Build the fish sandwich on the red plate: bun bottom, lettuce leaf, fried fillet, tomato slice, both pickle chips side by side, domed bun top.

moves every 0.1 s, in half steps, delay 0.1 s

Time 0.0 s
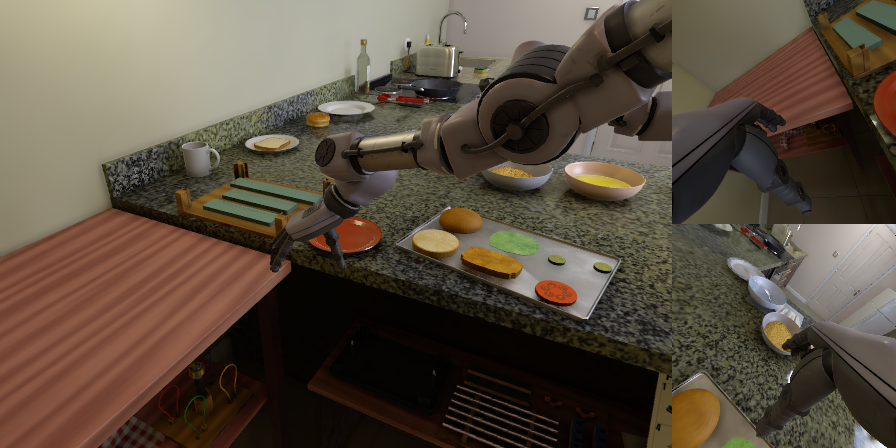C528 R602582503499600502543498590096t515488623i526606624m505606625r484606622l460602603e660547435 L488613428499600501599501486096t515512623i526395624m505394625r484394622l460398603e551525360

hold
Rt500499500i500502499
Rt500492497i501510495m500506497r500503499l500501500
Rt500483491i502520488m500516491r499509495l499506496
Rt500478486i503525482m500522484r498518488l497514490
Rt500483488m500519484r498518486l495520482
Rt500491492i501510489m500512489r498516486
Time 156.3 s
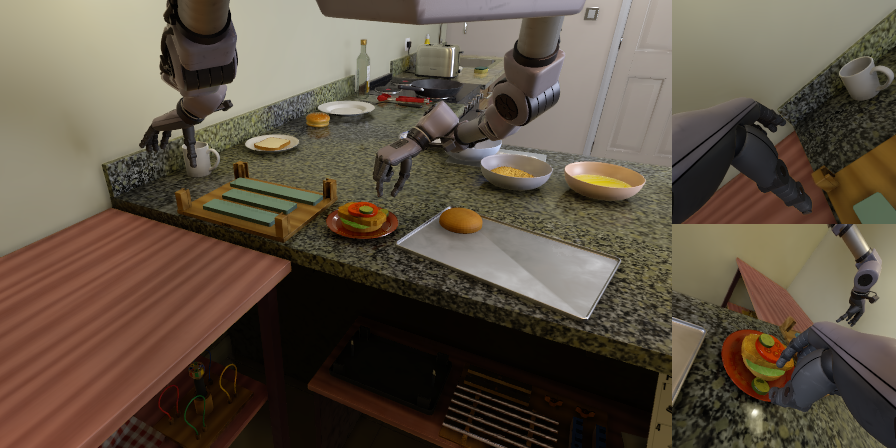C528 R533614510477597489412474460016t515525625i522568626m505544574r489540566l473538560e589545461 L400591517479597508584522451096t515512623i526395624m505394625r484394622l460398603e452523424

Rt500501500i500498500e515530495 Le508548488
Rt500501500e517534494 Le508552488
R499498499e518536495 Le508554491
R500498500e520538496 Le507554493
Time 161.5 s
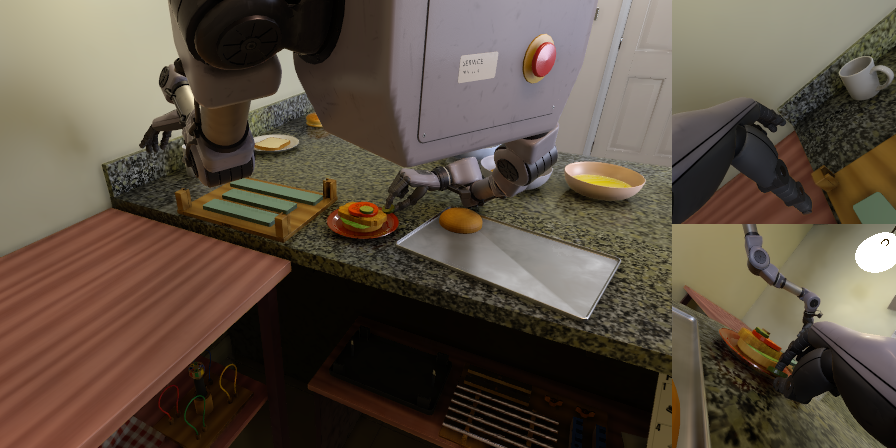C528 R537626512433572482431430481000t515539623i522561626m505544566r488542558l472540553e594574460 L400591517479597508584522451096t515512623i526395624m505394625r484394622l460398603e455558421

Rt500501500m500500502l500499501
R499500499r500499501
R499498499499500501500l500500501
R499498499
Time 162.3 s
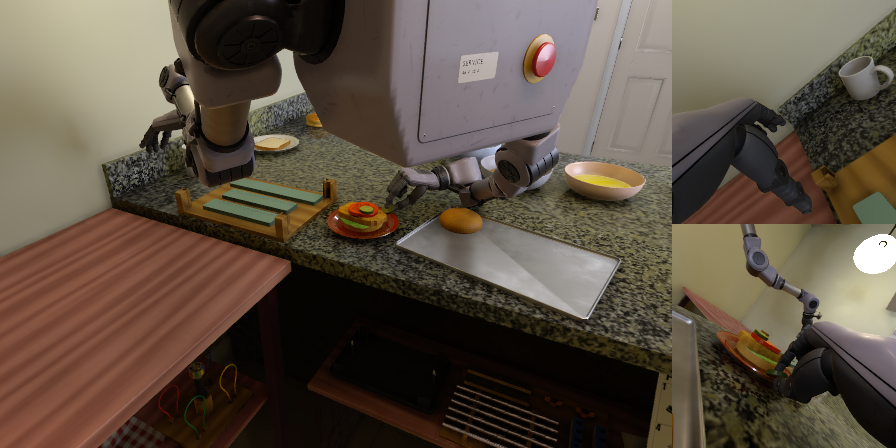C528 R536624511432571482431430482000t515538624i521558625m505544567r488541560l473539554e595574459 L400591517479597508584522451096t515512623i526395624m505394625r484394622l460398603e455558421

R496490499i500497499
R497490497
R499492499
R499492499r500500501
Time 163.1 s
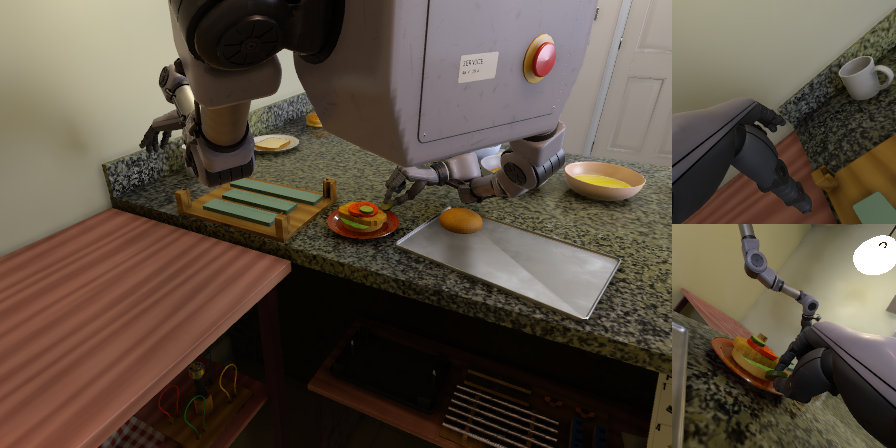C528 R535621511432571481431430482000t515538624i521558625m505544568r489541561l473539554e597574458 L400591517479597508584522451096t515512623i526395624m505394625r484394622l460398603e455558421

R500498500
hold
hold
R500486500
R499472499
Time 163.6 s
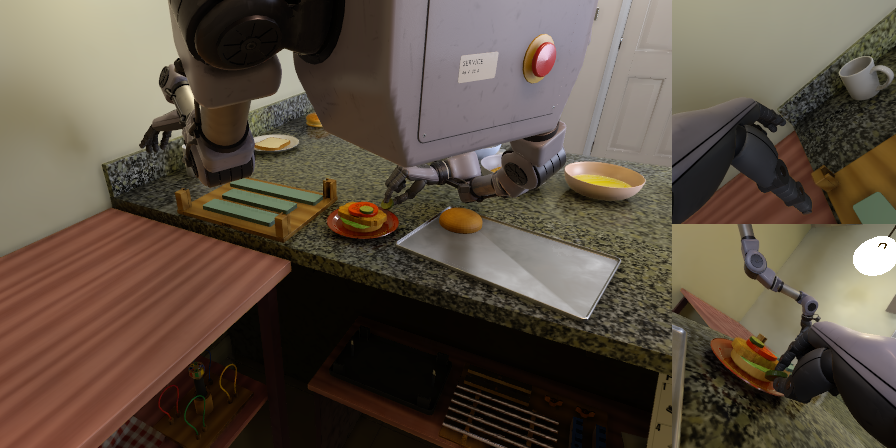C528 R535620511432571481431430482000t515538624i521558625m505544568r489541561l473539554e597574457 L400591517479597508584522451096t515512623i526395624m505394625r484394622l460398603e455558421

R491462495501502501500
R480460490500506503500
R465468479500508503500
R453482474499510504500
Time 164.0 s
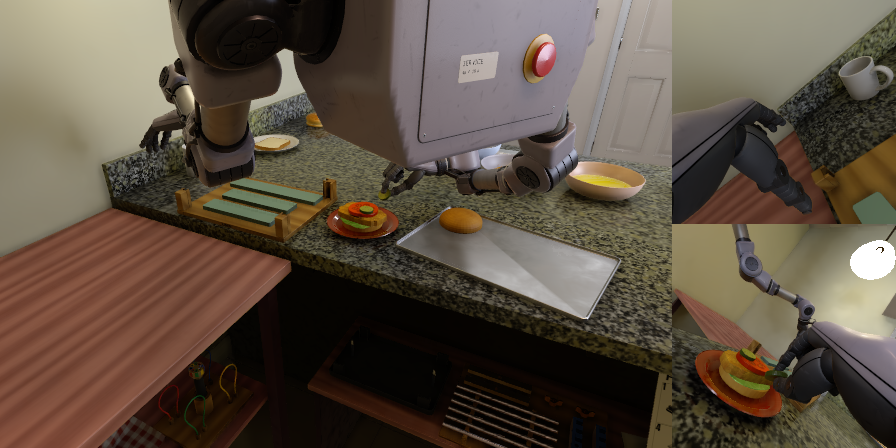C528 R531612509431571484431429484000t515538624i521558625m505544568r489541561l473539554e602575452 L400591517479597508584522451096t515512623i526395624m505394625r484394622l460398603e455558421

R448494471499512504500
R449500470499512504500
R451504471499512504500
R455508475499512504500
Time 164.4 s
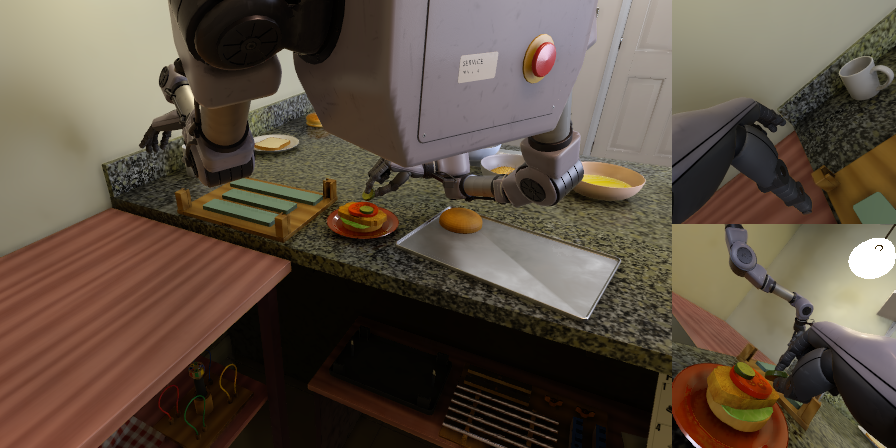C528 R520611503428569490432427490000t515538624i521558625m505544568r489541561l473539554e600579444 L400591517479597508584522451096t515512623i526395624m505394625r484394622l460398603e455558421

R469512483499508504500
R484512491500504503500
R497510497
R500508500
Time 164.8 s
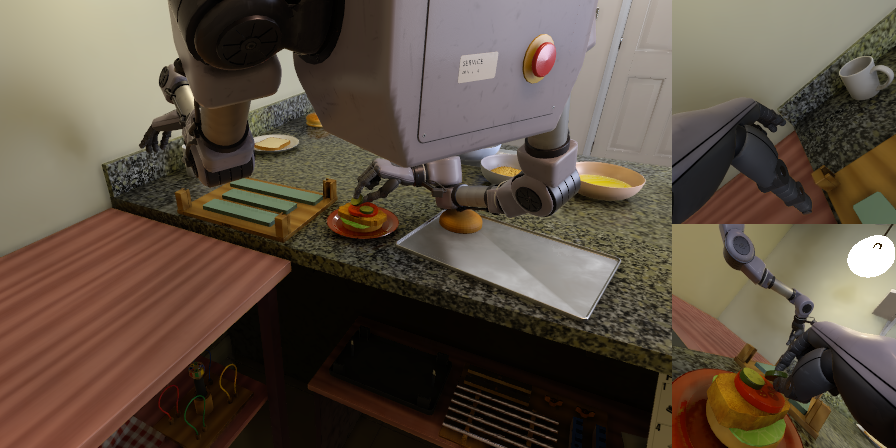C528 R515614501426567492433426493000t515538624i521558625m505544568r489541561l473539554e597581440 L400591517479597508584522451096t515512623i526395624m505394625r484394622l460398603e455558421

hold
hold
hold
R500498500
R499496499t501500500i500499500m500500501r500500501l500499501
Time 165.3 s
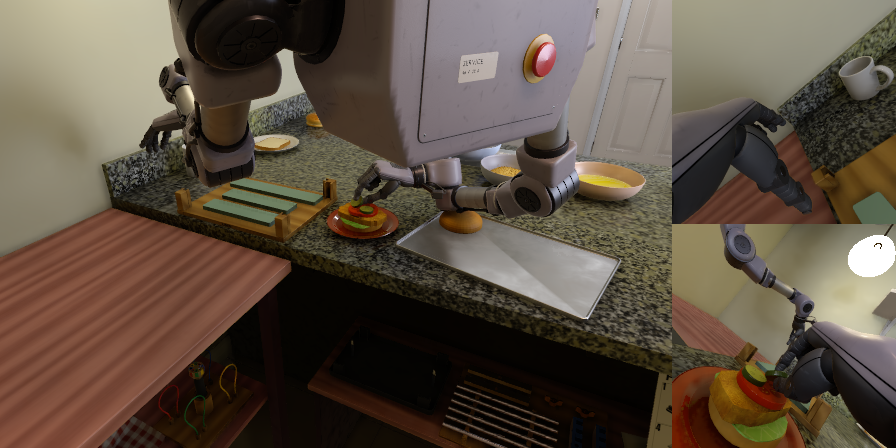C528 R515614501426567492433426493000t515538624i521558625m505544568r489541561l473539554e597581440 L400591517479597508584522451096t515512623i526395624m505394625r484394622l460398603e455558421

R499494499t500496500i500501500m500500504r500499503l500499503
R500494500t500494501i500503501m500500505r500499505l500499504
R503496503m500500504l500499504
R506498503
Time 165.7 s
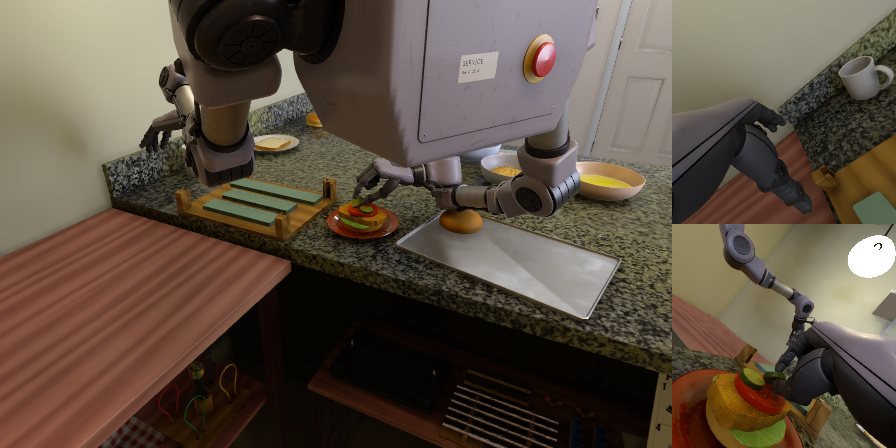C528 R515613501426567492433426493004t515533624i522560626m505544573r489540565l473538559e597581440 L400591517479597508584522451096t515512623i526395624m505394625r484394622l460398603e455558421

R507500504i500501500m500500501l500500501
R509500505t500499500
R509498508
R510498509
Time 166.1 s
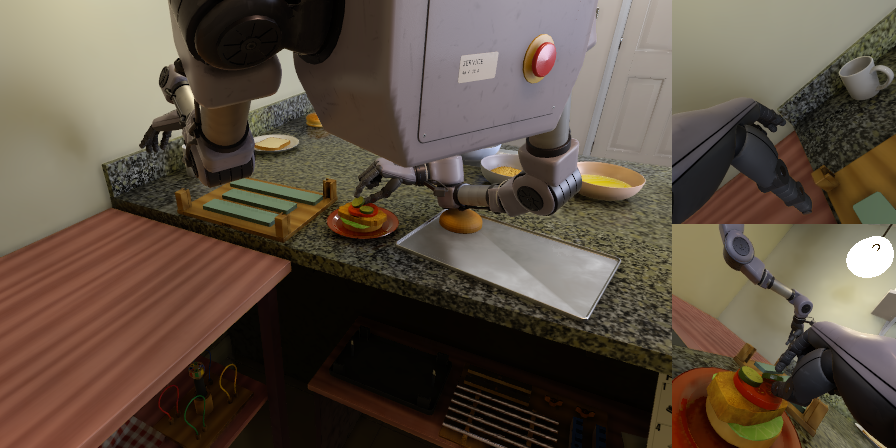C528 R517613502426567492433426493006t515532625i522561626m505544574r489540566l473538560e598580441 L400591517479597508584522451096t515512623i526395624m505394625r484394622l460398603e455558421

R510500509
R512500508
R512498508
R512496508
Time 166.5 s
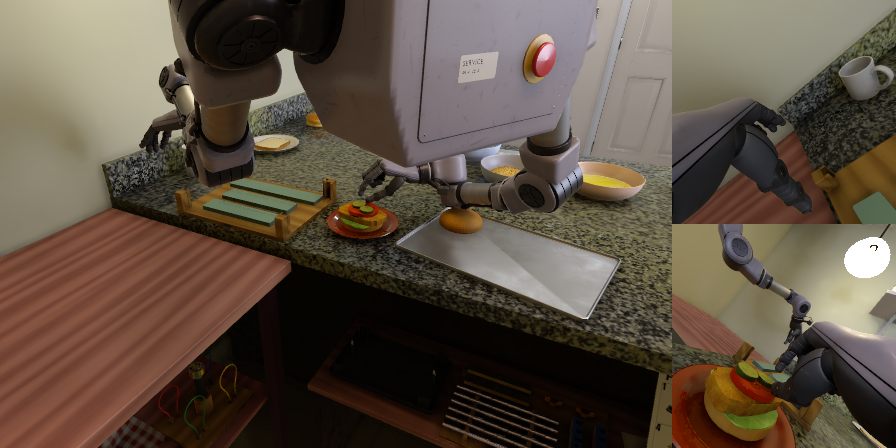C528 R520613504426567492433426493006t515532625i522561626m505544574r489540566l473538560e599579443 L400591517479597508584522451096t515512623i526395624m505394625r484394622l460398603e455558421

R510494509
R509492508
R507494504
hold
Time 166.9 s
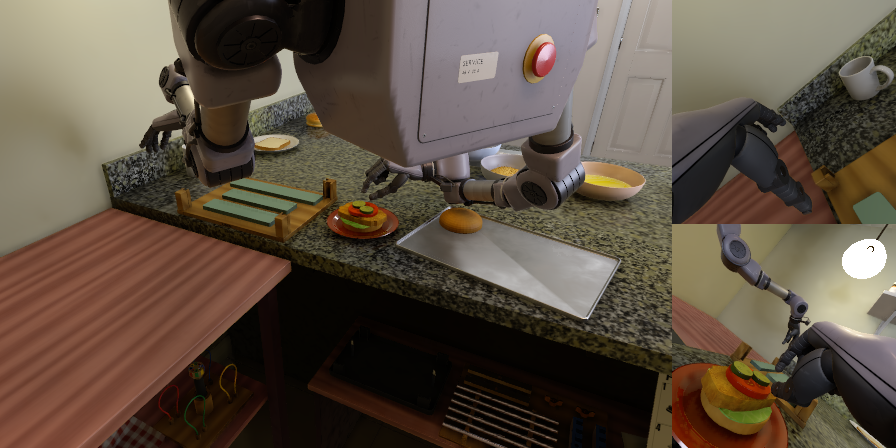C528 R522611505426567492433426493006t515532625i522561626m505544574r489540566l473538560e601579444 L400591517479597508584522451096t515512623i526395624m505394625r484394622l460398603e455558421

hold
hold
R499498501 L500498500
R500490500e500490500 L500490500e500490500
R500474500e500474500 L500474500e500472500
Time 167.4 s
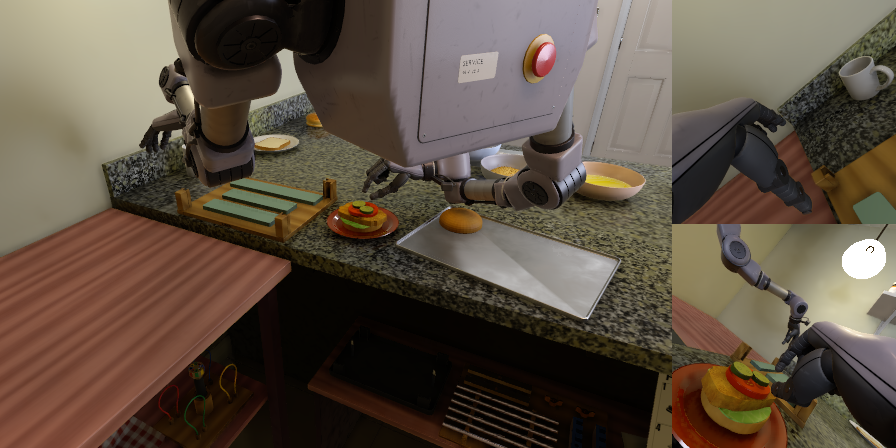C528 R522611505426567492433426493006t515532625i522561626m505544574r489540566l473538560e601578444 L400590517479597508584522451096t515512623i526395624m505394625r484394622l460398603e455557421

R500460500e500460500 L499458501e500460500
R499448501e503454500 L500448500e500454500
R500448500e504454498 L500448500e500454500
R500456500e501456499 L500456500e500456500
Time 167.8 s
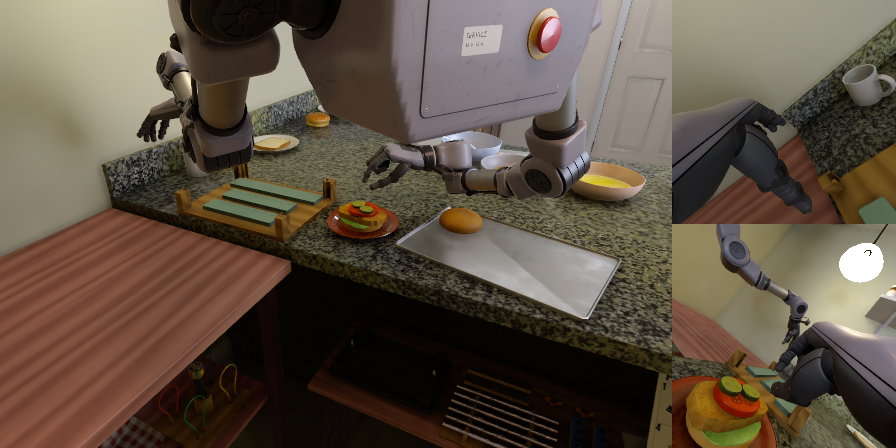C528 R521602505426567492433426493006t515532625i522561626m505544574r489540566l473538560e601569444 L400581517479597508584522451096t515512623i526395624m505394625r484394622l460398603e455548421

R500468500e494460500 L500468500e500458500
R500484500e494476500 Le501474499
L500498500
hold
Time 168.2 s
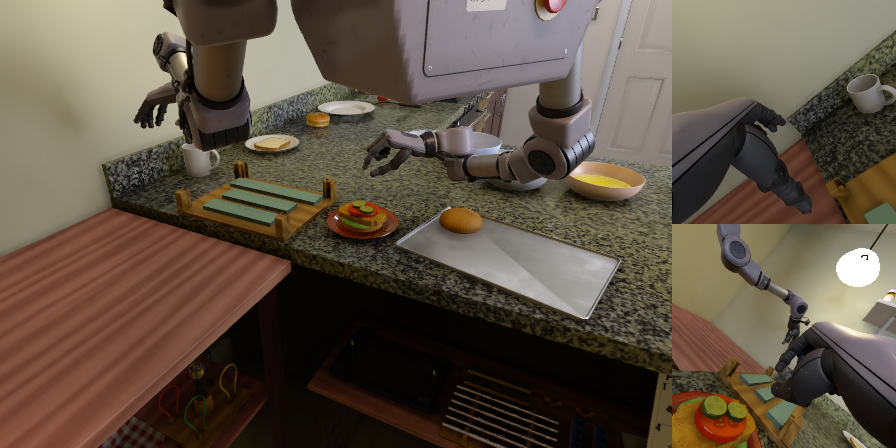C528 R522596505426567492433426493006t515532625i522561626m505544574r489540566l473538560e600563444 L400576517479597508584522451096t515512623i526395624m505394625r484394622l460398603e455542421

hold
hold
R510502498504502496500t500499500i500501500
R524508495508504491500t500496500i500504500
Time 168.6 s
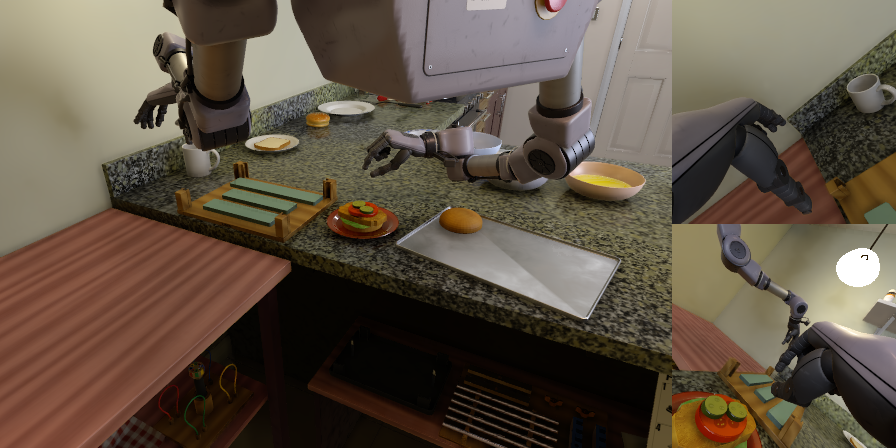C528 R522596505426567492433426493006t515532625i522561626m505544574r489540566l473538560e602563443 L400576517479597508584522451096t515512623i526395624m505394625r484394622l460398603e455542421

R535512491514506488500t500492500i501508500
R542512490516508485500t500490500i501510500
R549514488520508483500t500489500i501511500
R550516489520506483500t500489500i501511500
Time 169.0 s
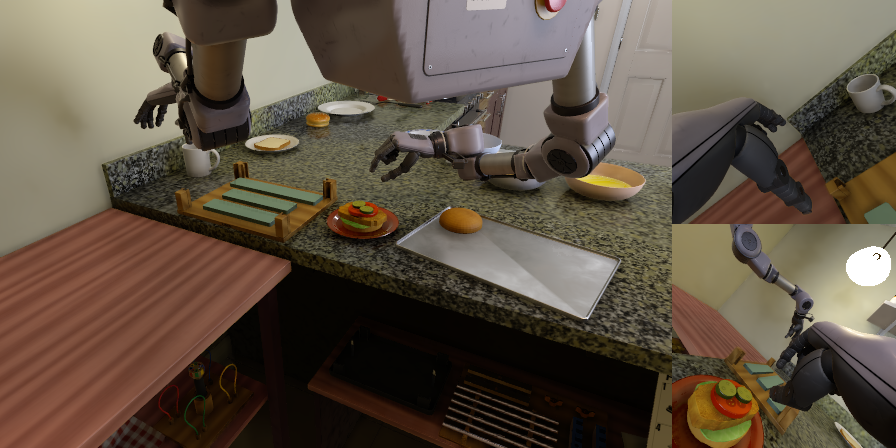C528 R530599504433575503426434489020t515523625i523571626m505544574r489540566l473538560e612560438 L400576517479597508584522451096t515512623i526395624m505394625r484394622l460398603e455542421

R550516489520506483500t500489500i501510500
R550516489522506485500t500489500i501510500
R552518488525504485500t500489500i501510500
R550518489525504485500t500489500i501511500
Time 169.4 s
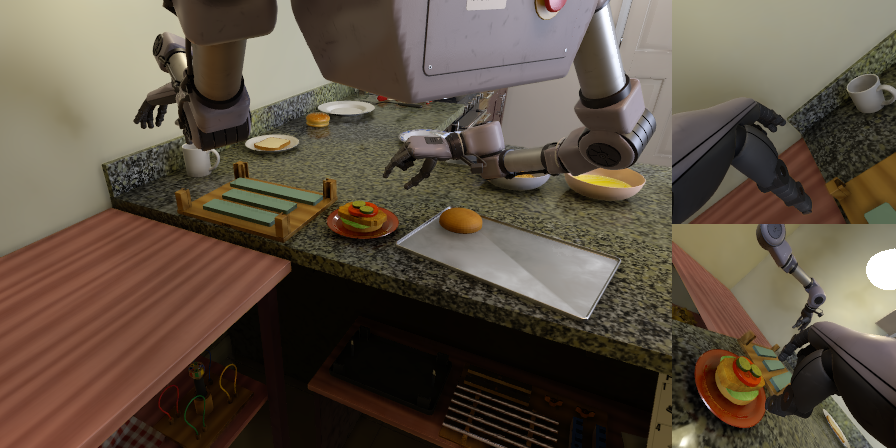C528 R541603502443580518418446483040t515509625i524584626m505544574r489540566l473538560e624553434 L400576517479597508584522451096t515512623i526395624m505394625r484394622l460398603e455542421

R550518489525504485500t500489500i501511500
R552518488525504485500t500489500i501511500
R552520488526502486500t500489499i501510499
R552520488528502487500t501492498i501507499
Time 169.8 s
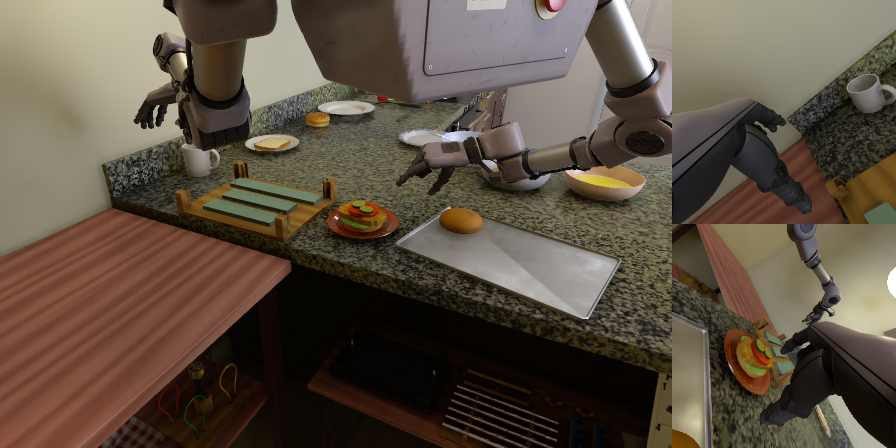C528 R552607500453581534412459476063t515494625i525600626m505544574r489540566l473538560e633546429 L400576517479597508584522451096t515512623i526395624m505394625r484394622l460398603e455542421

R553520486529500486500
R555520488529500486500
R555520488531498487500
R553520489531498487500
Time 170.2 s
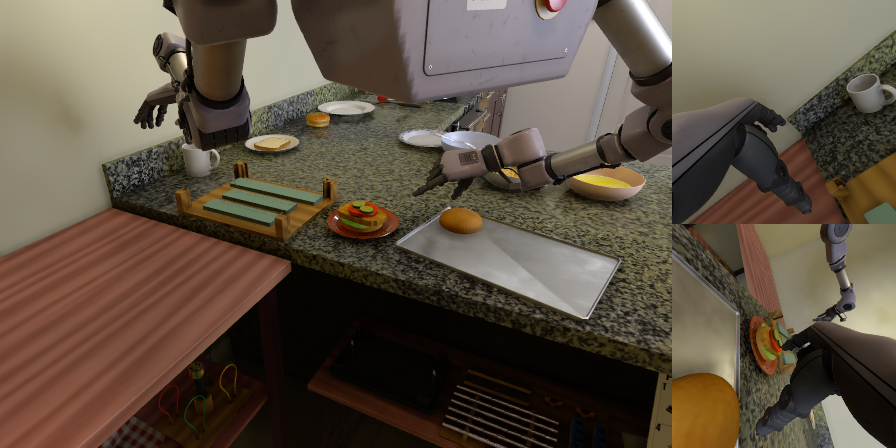C528 R564611498461576551409474469071t515488623i526603625m505544574r489540566l473538560e640540424 L400576517479597508584522451096t515512623i526395624m505394625r484394622l460398603e455542421

R553522489529498489500
R548520489528496490500
R539516490524496492500
R529510494517498494500
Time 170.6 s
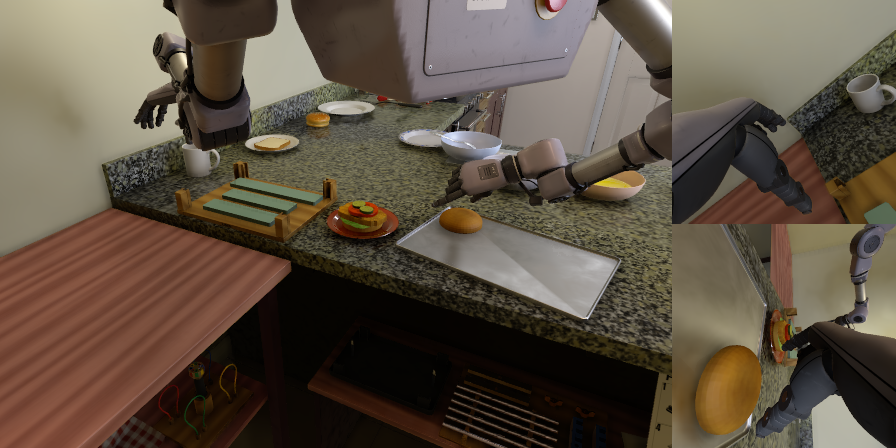C528 R574614496464567565408488463071t515488623i526603625m505544574r489540566l473538560e642536419 L400576517479597508584522451096t515512623i526395624m505394625r484394622l460398603e455542421

R515506498
R506502500504500498500
hold
hold
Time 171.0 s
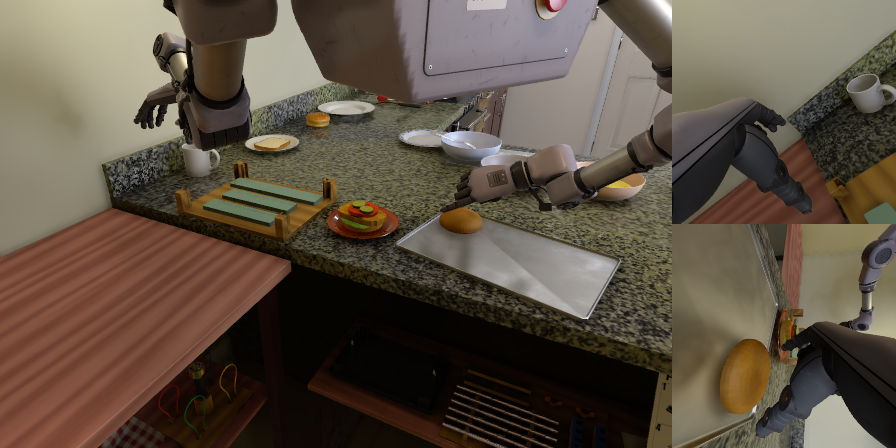C528 R578615496466564569408492461071t515488623i526603625m505544574r489540566l473538560e642536418 L400576517479597508584522451096t515512623i526395624m505394625r484394622l460398603e455542421

hold
hold
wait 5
R500516500
R499532499
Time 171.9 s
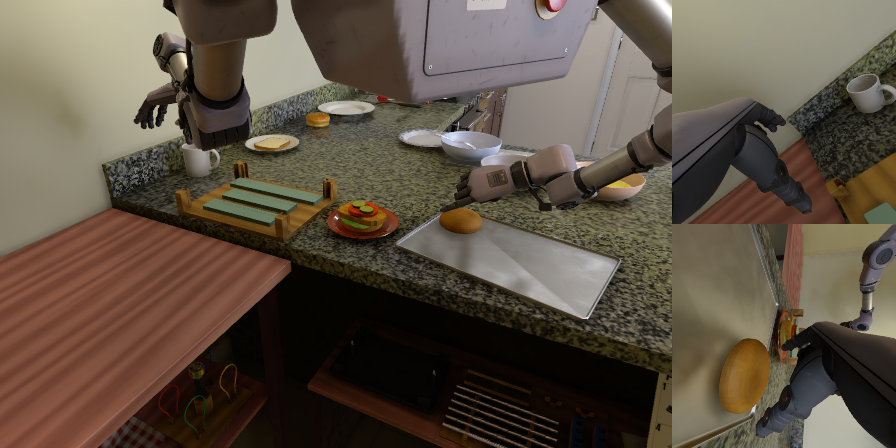C528 R578616496466564569408492461071t515488623i526603625m505544574r489540566l473538560e642537417 L400576517479597508584522451096t515512623i526395624m505394625r484394622l460398603e455542421

R499542499499500501500
R500544500
R500536500
R499526499
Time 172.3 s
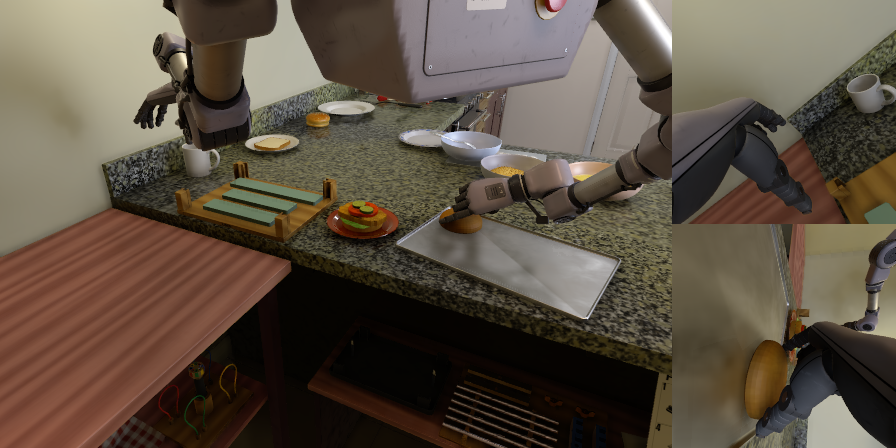C528 R577625496465564569408492461071t515488623i526603625m505544574r489540566l473538560e635545416 L400576517479597508584522451096t515512623i526395624m505394625r484394622l460398603e455542421

R500514500
Ri500502499
hold
Rt500507502i500499500
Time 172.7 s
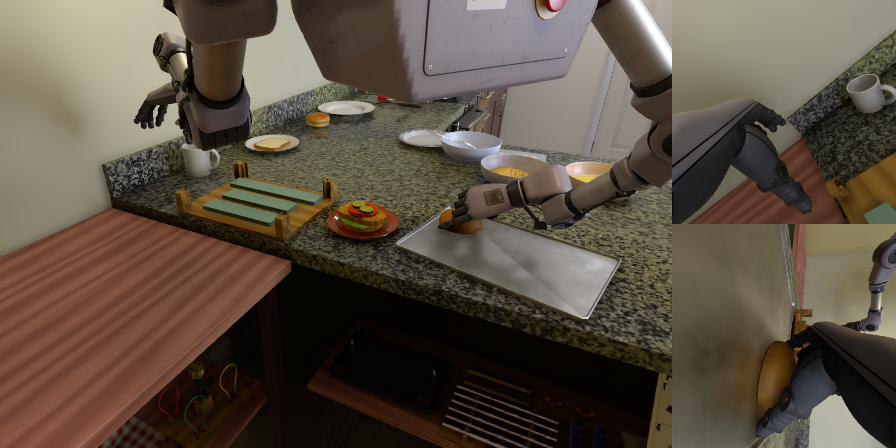C528 R577627496465564569408491461071t515487623i526602625m505544574r489540566l473538560e634546416 L400576517479597508584522451096t515512623i526395624m505394625r484394622l460398603e455542421

Rt500509502i500496500
Ri500497500
hold
Ri500501499
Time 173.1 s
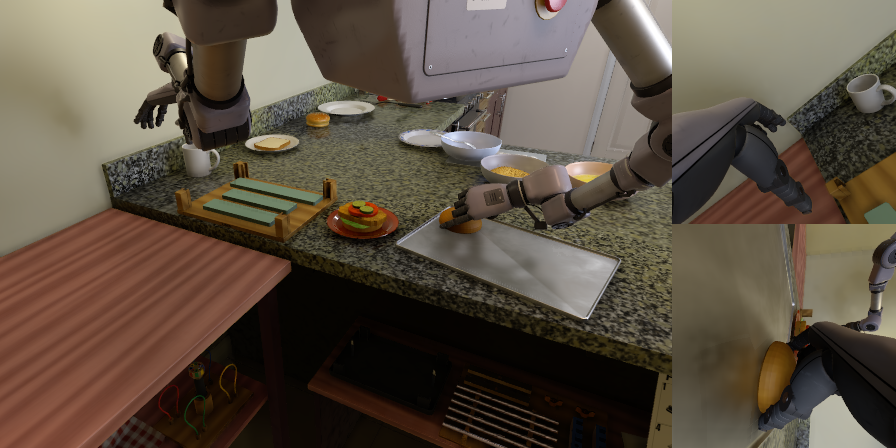C528 R577627496465564569408491461061t515494624i525596627m505544574r489540566l473538560e634546416 L400576517479597508584522451096t515512623i526395624m505394625r484394622l460398603e455542421

hold
Ri500505499
Rt500507501i500501500m500500499r500500499l500500499
R500500500t501510502i500496501m500500497r500500497l500500497
R500496500
R500492500t501507501m500500497r500500497l500500497
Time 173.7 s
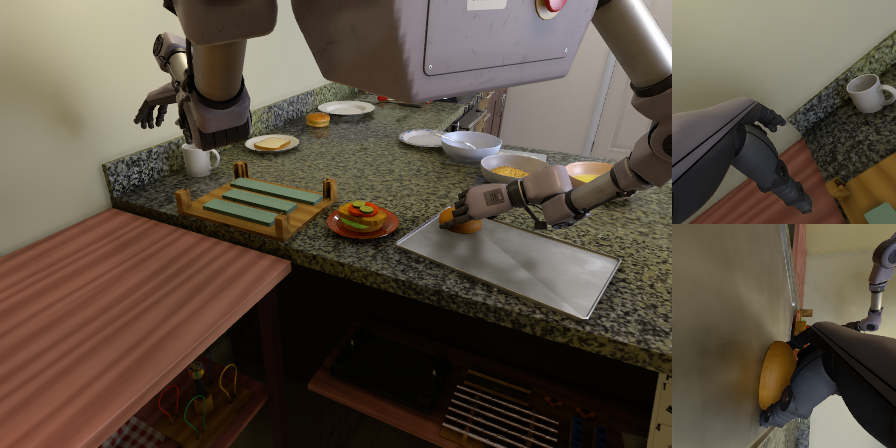C528 R577627496465564569408492461056t515499625i525597627m505544572r489540564l473538558e634546416 L400576517479597508584522451096t515512623i526395624m505394625r484394622l460398603e455542421

R500486500m500500497r500500497l500500498
R500478500m500500497l500500498
R500472500m500500497r500500497l500500498
R500468500t500503500m500500497l500501498
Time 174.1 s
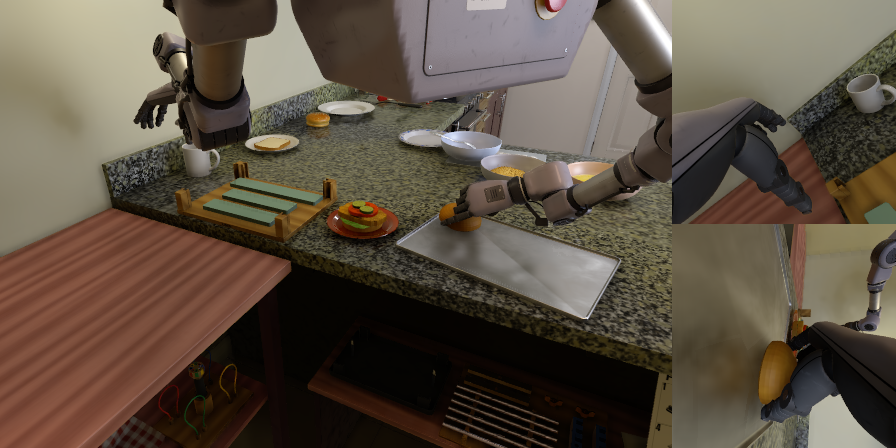C528 R577623496465564569408492461052t515502626i525595627m505544568r489540561l473538555e637542416 L400576517479597508584522451096t515512623i526395624m505394625r484394622l460398603e455542421

R500470500i500497500m500500497r500501497l500501498
R500476500m500500497l500501498
R500486500t500503500m500500497r500501498
Rt500504500i500497500m500501498r500501499l500501499
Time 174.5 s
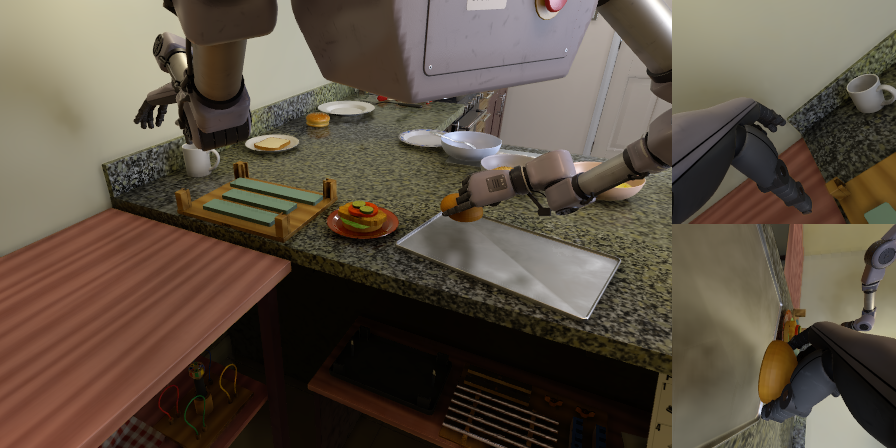C528 R578617496465564568408492461051t515503625i525594627m505544564r488541557l473539552e641537417 L400576517479597508584522451096t515512623i526395624m505394625r484394622l460398603e455542421

Rr500501499l500501499
Rt500502500r500501500
R496500502t500499500i500501500m500500501r500501501l500500501
R483496501500498500500m500499503r500500502l500499502
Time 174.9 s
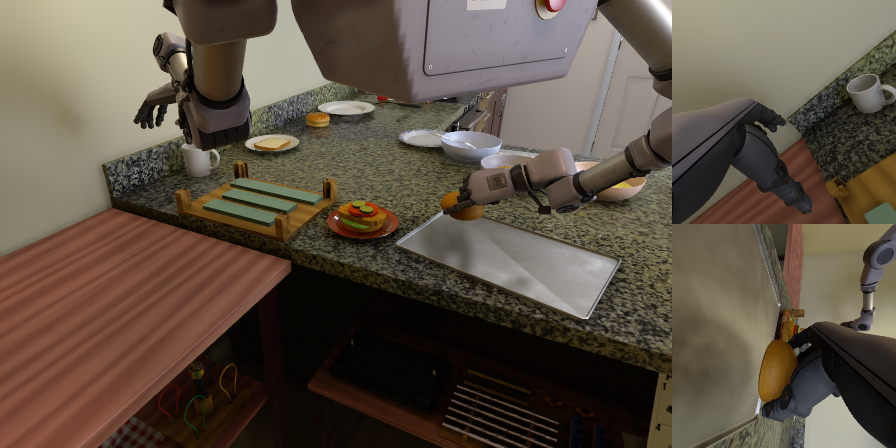C528 R577617496465564569408492461050t515504625i525594627m505545563r488542557l472540551e641538417 L400576517479597508584522451096t515512623i526395624m505394625r484394622l460398603e455542421

R467492500t500498499i500502499m500499504r500499503l500499503
R448486501500498500500m500499505r500499504l500499503
R432482500i500501500
R414478500500498500500t500501500i500499500m500500503r500499503l500500502
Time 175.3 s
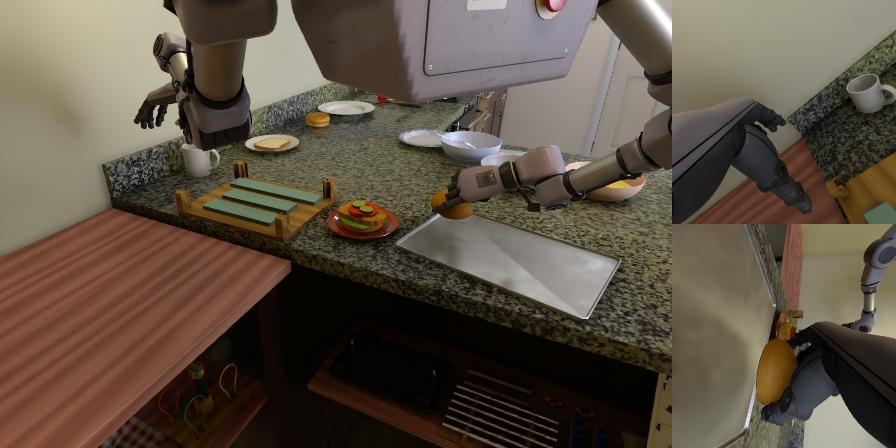C528 R567615496465564568409492460054t515501624i525597626m505543569r488541561l473538555e638541417 L400576517479597508584522451096t515512623i526395624m505394625r484394622l460398603e455542421

R405476500500496500500m500500502l500500502
R400474500500496500500m500500502r500499502
R397474501499496501500m500500502
R397476501499494501500r500500501l500499501
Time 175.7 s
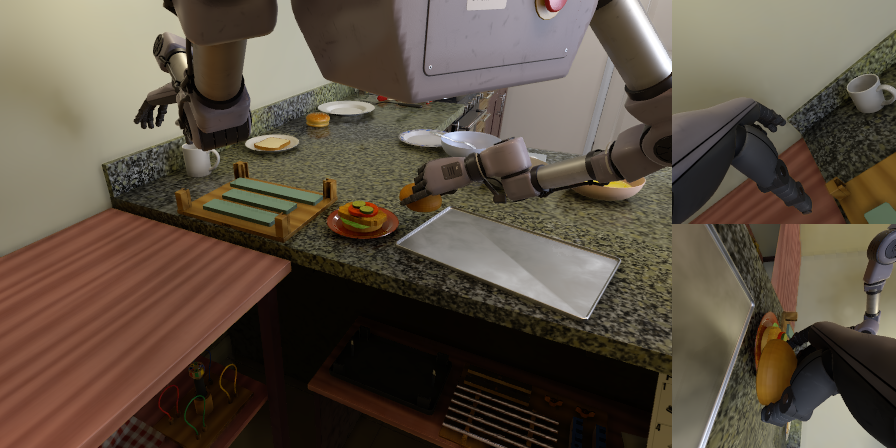C528 R546609496463564568409492459054t515501624i525596626m505543571r489540563l473538557e629550417 L400576517479597508584522451096t515512623i526395624m505394625r484394622l460398603e455542421

R397480501r500500501
R397488501500496500500m500500501
R404498499497496500500l500500501
R419512500497496500500
